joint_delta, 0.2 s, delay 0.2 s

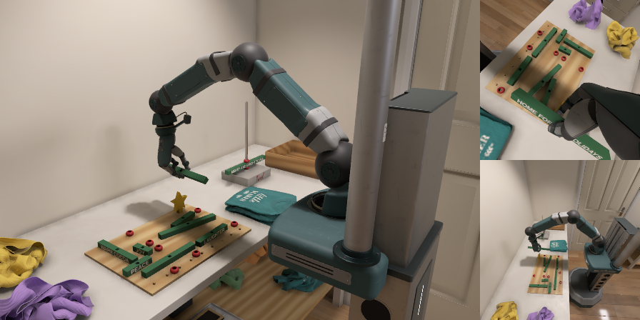R joints -2 43 76 69 -77, 597 -14 906, -22 -59 -78, 8 78 -62, 7, tips 15 32 125, 15 62 126, 7 45 62. Torso joints 569. Base. Camera -283 837 1371, 57 -75 -33, -80 -61 0

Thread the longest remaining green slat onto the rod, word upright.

R547510465386788493t501511497i502489497m500500500 B500500500
